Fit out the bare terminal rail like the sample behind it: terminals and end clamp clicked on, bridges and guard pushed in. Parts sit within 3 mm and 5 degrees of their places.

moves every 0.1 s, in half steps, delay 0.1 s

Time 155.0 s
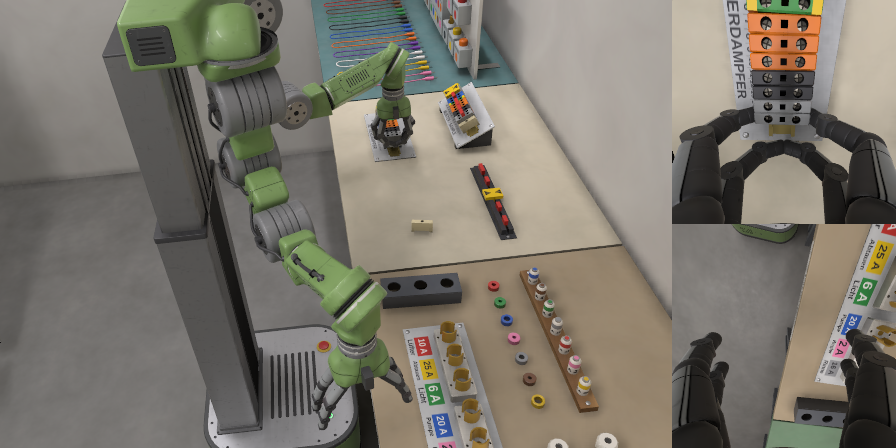C541 R499727398500600501595500530126t518426647i518574647m482574647r482426647e467688464 L527752629501600502600499509045t518528644i518468643m482496639r482505639e460696591

hold
hold
L496512501497500501500t499462482i500556471m500531477r500469476
L497500501500500500500t500486496i500523496m500512494r500488494
L499498502t500501500i500500501m500501500r500499500
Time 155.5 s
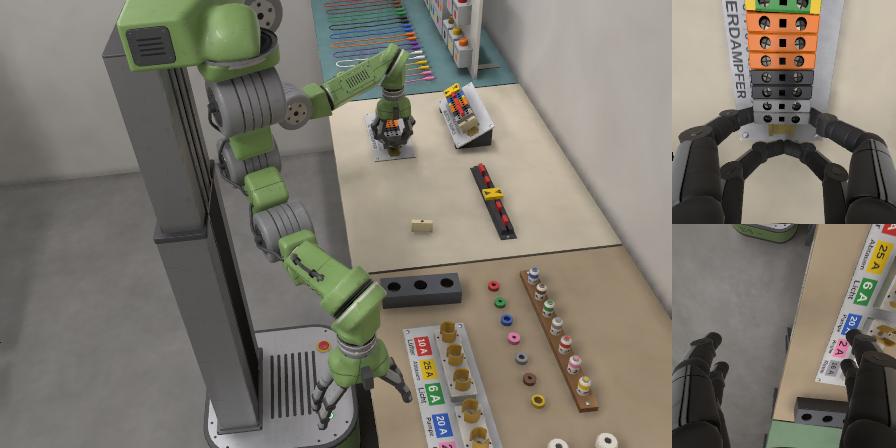C541 R499727398500600500595500530126t518426647i518574647m482574647r482426647e467688464 L527752629501600503600499508045t518528644i518467644m482496639r482505639e460696591

L499494502m500499500r500501500
L498472499t500501499i500500499
L499450491t500502499i500500499m500499499r500501499
L503448455498502499500t500505500i500496500m500492501r500507501
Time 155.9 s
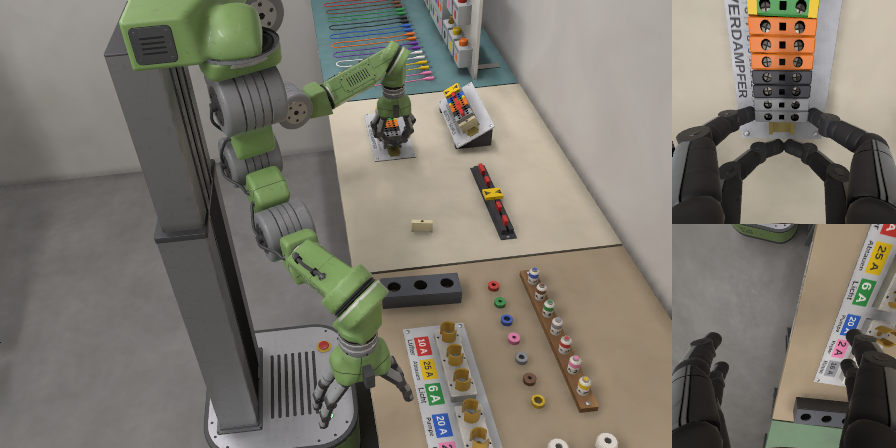C541 R500727399500600500595500530126t518426647i518574647m482574647r482426647e467688464 L527746628501600502600499509050t519530644i518465644m482493640r482508640e460694591

L509462417498504499500t500513502i500489501m500476505r500523504
L512480393500506500500t500517503i500484502m500466507r500533506
L513494385500508500500t500517502i500484502m500468505r500532505
L512500380497510501500t500510501i500490501m500479502r500521502
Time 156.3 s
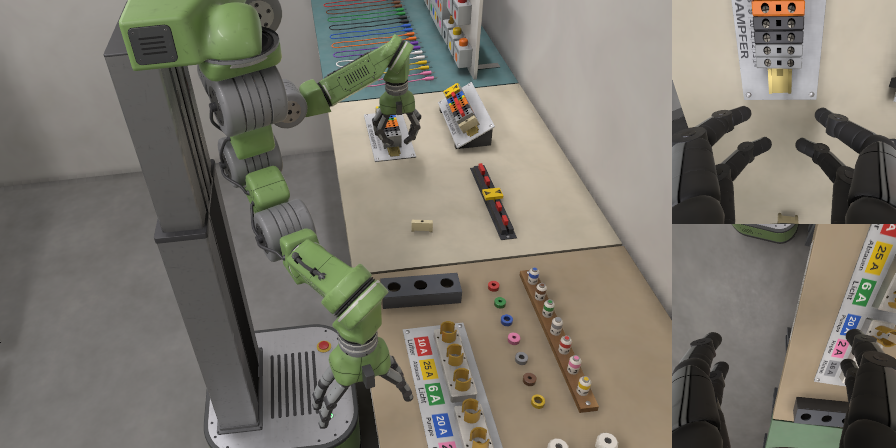C541 R500727399500600500595500530126t518426647i518574647m482574647r482426647e467688464 L530741610501600503600499505078t519546646i518452646m482467646r482533646e456693587

L511502382496510501500t500503500i500497500m500489500r500511500
L513502383496510501500t500498500i500502500
L514500381498510499500i500504500r500503500
L513500383498510499500m500498500
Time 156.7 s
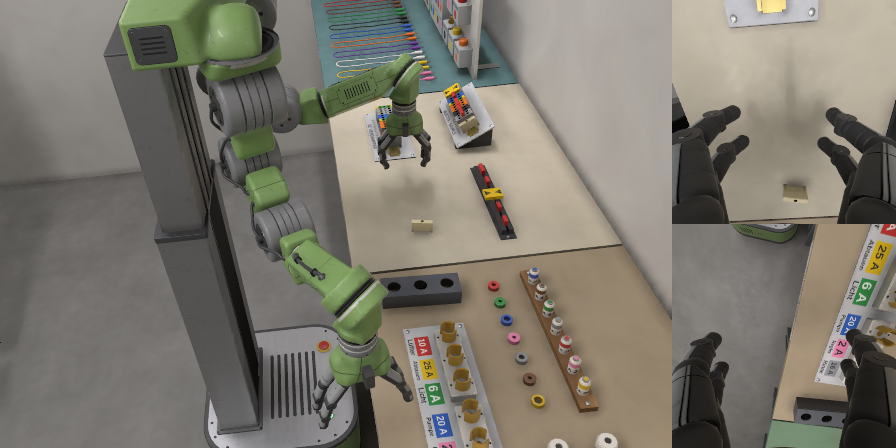C541 R500727399500600500595500530126t518426647i518574647m482574647r482426647e467688464 L533741581500600502600500497087t519550647i518448647m482451647r482549647e457694584

L513500383496510501500
L514500381496510501500m500499500
L513500383496508499500i500501500
L514502387496508499500
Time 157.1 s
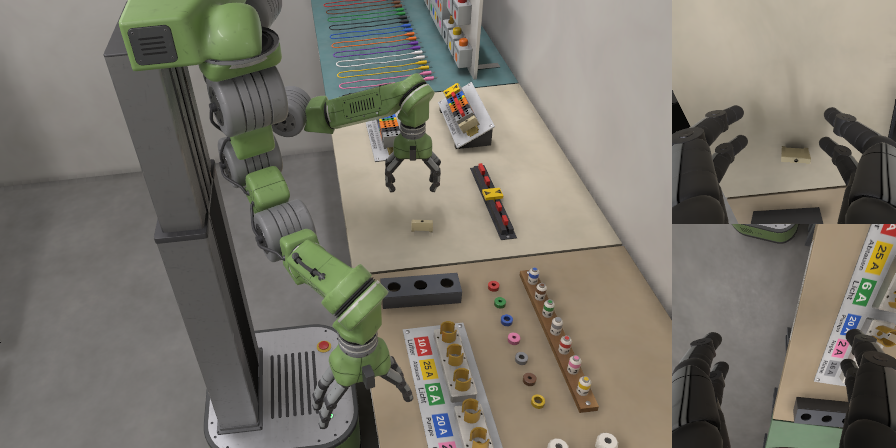C541 R500727399500600500595500530126t518426647i518574647m482574647r482426647e467688464 L536741555500600501599500490085t519550647i518449647m482450647r482550647e464695579

L513506397497506501500
L508518427498504499500
L504528459
L501520484
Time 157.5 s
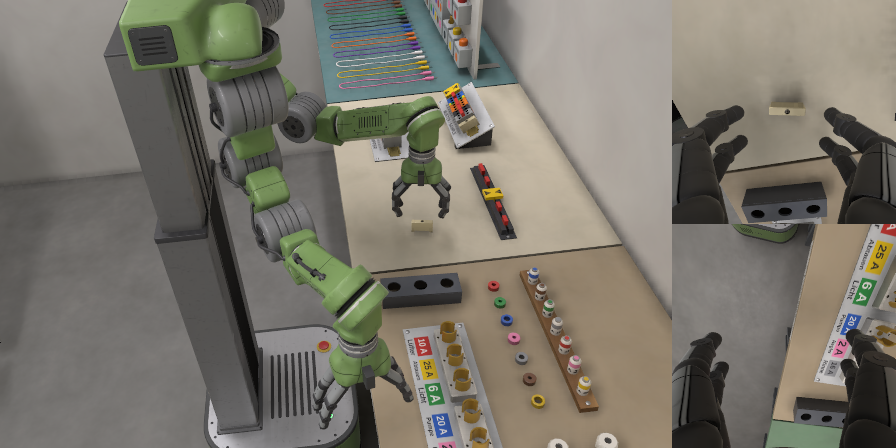C541 R500727398500600500595500530126t518426647i518574647m482574647r482426647e467688464 L538745538500600501599500487084t519550647i518450647m482450647r482550647e470696573

L499506496
L499500502498500499500
hold
hold
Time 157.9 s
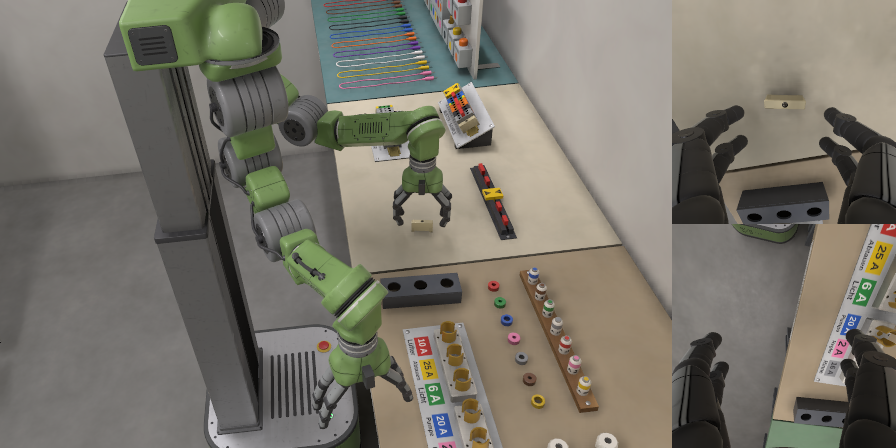C541 R500727399500600500595500530126t518426647i518574647m482574647r482426647e467688464 L538746538500600500599500487084t519550647i518450647m482450647r482550647e470696573

hold
L499518502500498500500t500495500i500505500m500505500r500495500
L501538503500496500500t500489500i500511500m500511500r500489500
L499538504t500489500i500512500m500512500r500488500
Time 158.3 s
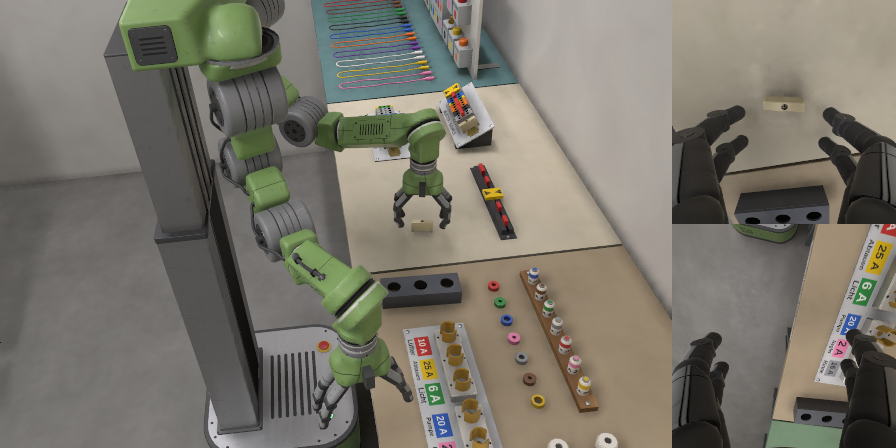C541 R500727399500600500595500530126t518426647i518574647m482574647r482426647e467688464 L538752538500600500599500488069t519542647i518457647m482457647r482543647e470698573

L499530504498500499500i500512500m500512500r500488500
L499518502t500493500i500512500m500512500r500488500
L497508501t500490500i500512500m500512500r500488500
Lt500488500i500512500m500512500r500488500
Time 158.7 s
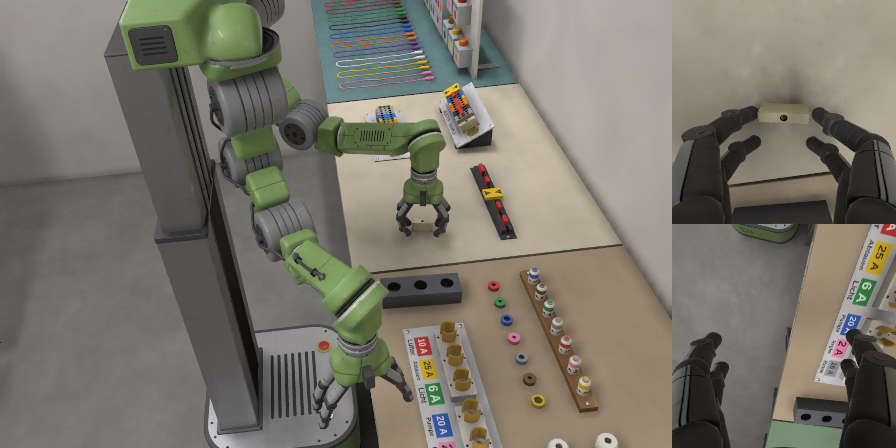C541 R500727399500600500595500530126t518426647i518574647m482574647r482426647e467688464 L538755538500600500599500488050t519534647i518469647m482470647r482530647e470699573

Lt500501500i500500499m500512500r500488500
L497500501t500481494i500529490m500525491r500475491
Lt500462483i500552471m500544472r500456472
L497494501t500450470i500563451m500549455r500451455
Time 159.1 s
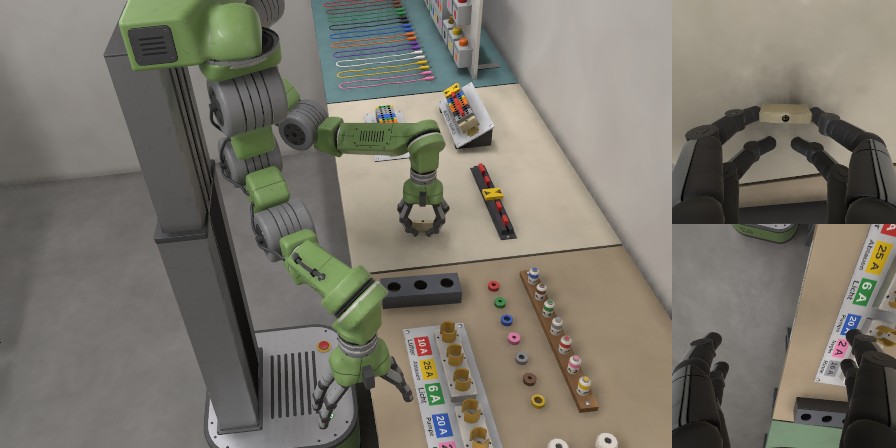C541 R500727399500600500595500530126t518426647i518574647m482574647r482426647e467688464 L538755538500600500599500488045t519531646i518470646m482495639r482505639e470699573

L497470501t500451471i500562452m500536468r500464468
L499444504t499450470i500565449m500538469r500462469
L498418512500498500500
L497410530500496500500
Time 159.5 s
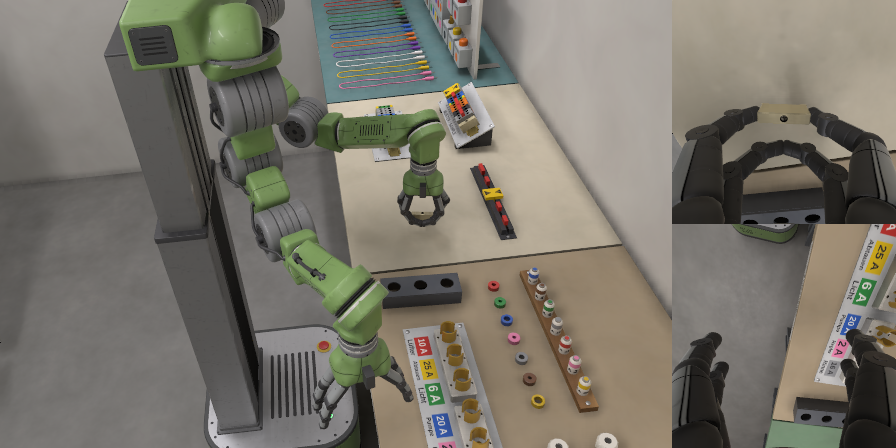C541 R500727398500600500595500530126t518426647i518574647m482574647r482426647e467688464 L538741539501600499599499489045t517530645i518469646m482496639r482504639e470696573

L496440568500496500500
L497476606501494503500t501451471m500538466r500462466
Re500502500 L495494624501492503500e472488535
L495500626502492501500
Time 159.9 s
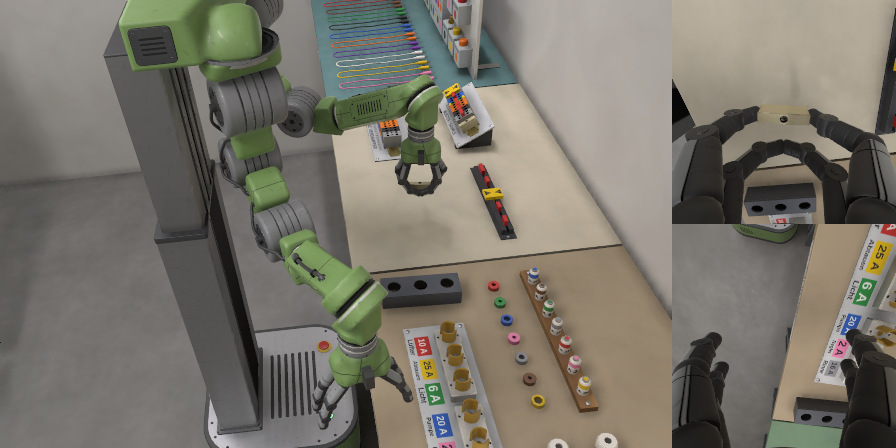C541 R500727399500600500595500530126t518426647i518574647m482574647r482426647e467688464 L538736558500600499600500493045t518530645i518469646m482496639r482504639e466692579

L495502624502492501500
L493502625502490501500
L487500624502490501500
L483500624503492499500
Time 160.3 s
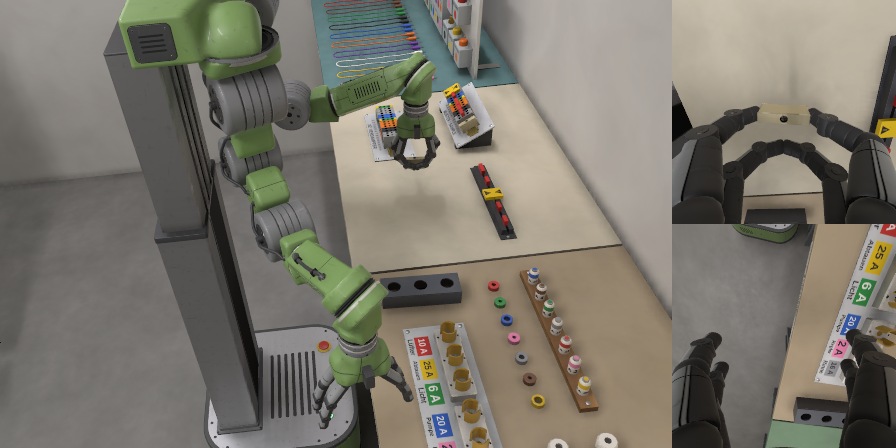C541 R500727399500600500595500530126t518426647i518574647m482574647r482426647e467688464 L537736584500600499600500500045t518530645i518469646m482496639r482504639e462691585

L474502624503492499500
L469500622502492501500
L467500622502492501500
L467508615502492501500
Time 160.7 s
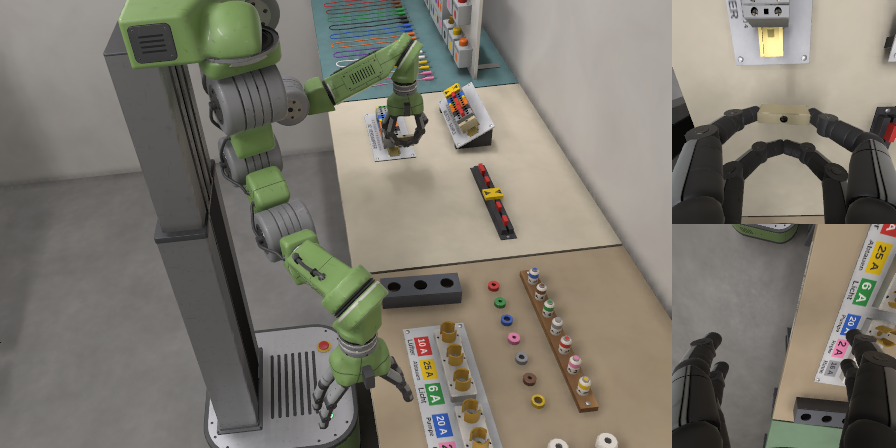C541 R500727399500600500595500530126t518426647i518574647m482574647r482426647e467688464 L531736611500600499600500506045t518530645i518469646m482496639r482504639e460690588

L472534592502494501500
L481562561502496501500
L491566531
L496552511
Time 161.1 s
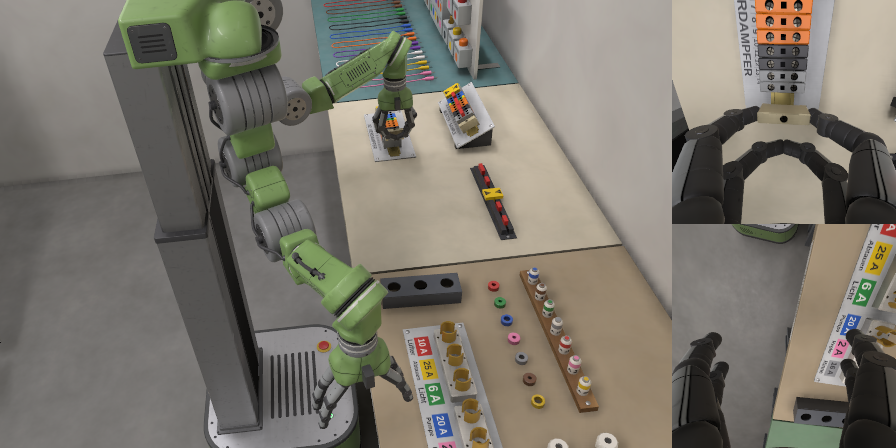C541 R500727399500600500595500530126t518426647i518574647m482574647r482426647e467688464 L528746625500600499600500509045t518530645i518469646m482496639r482504639e460694591

L497530501
hold
hold
hold
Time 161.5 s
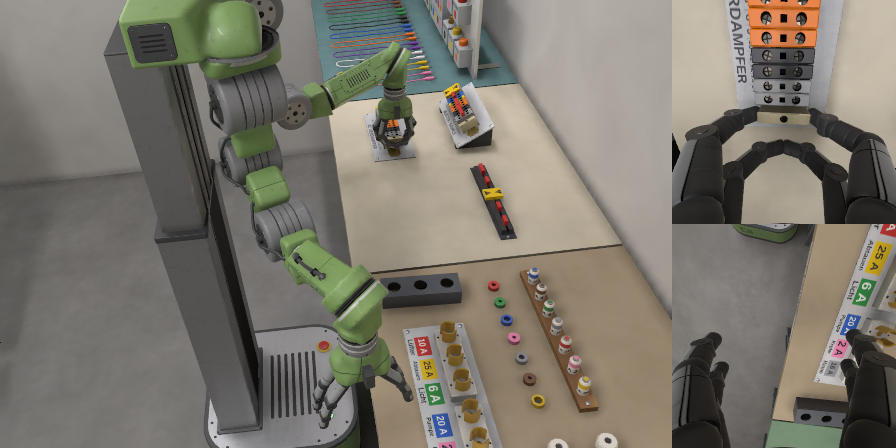C541 R500727399500600500595500530126t518426647i518574647m482574647r482426647e467688464 L528750625500600500600500509045t518530645i518469646m482496639r482504639e459696590

L496504505500498500500
L495510509
L495512509
L496512505
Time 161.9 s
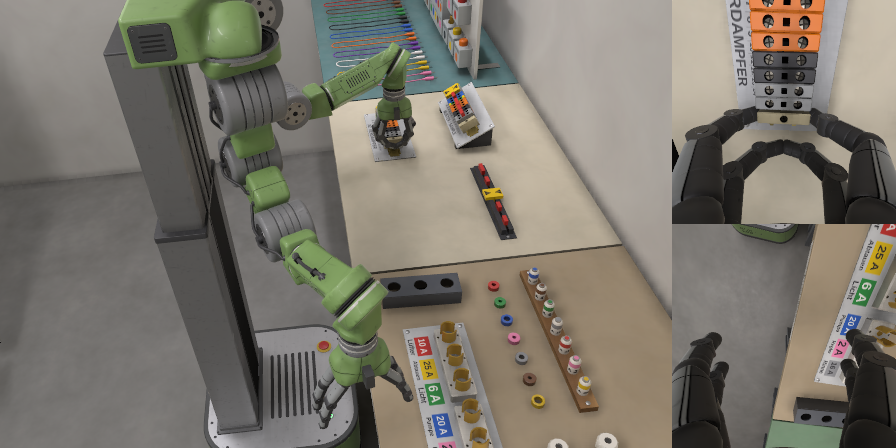C541 R500727399500600500595500530126t518426647i518574647m482574647r482426647e467688464 L527752626500600500599500510045t518530645i518469646m482496639r482504639e459696591

L497512503
L497512501
L496514501
L496520499t501452472i499566448
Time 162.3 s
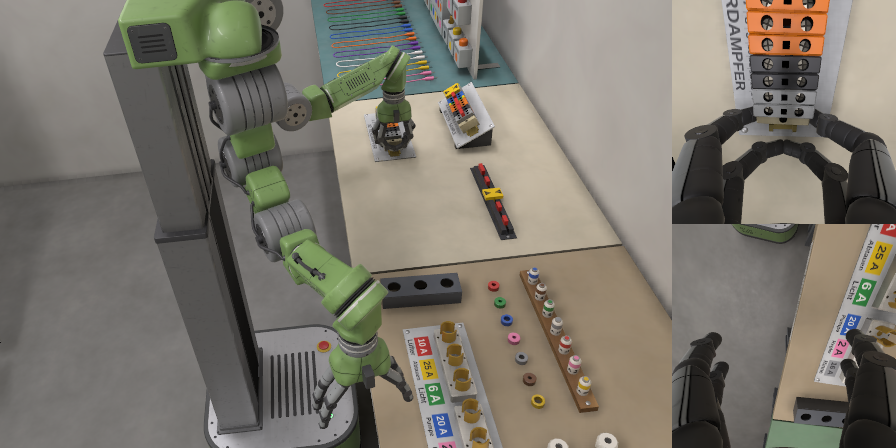C541 R500727399500600500595500530126t518426647i518574647m482574647r482426647e467688464 L527754626500600500599500510045t518529645i518468646m482496639r482504639e459697591

L494526498500498500500
L494530500t500453474i499567449
L492530500t499452473i500566453
hold
